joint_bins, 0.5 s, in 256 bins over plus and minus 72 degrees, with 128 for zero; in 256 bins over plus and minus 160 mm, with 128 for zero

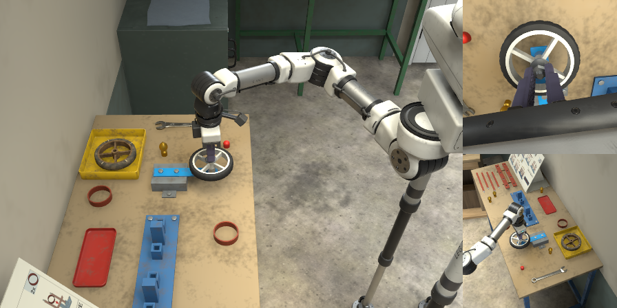R joints 65 96 -81 98 -83 98 -152, 738 -138 109, 0 0 -100, -11 99 0, 16. Torso joints 605. Base. Camera 698 799 1013, -1 -72 -69, -100 2 0

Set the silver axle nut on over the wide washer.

129 130 126 128 130 125 187 0 128 128 128 128
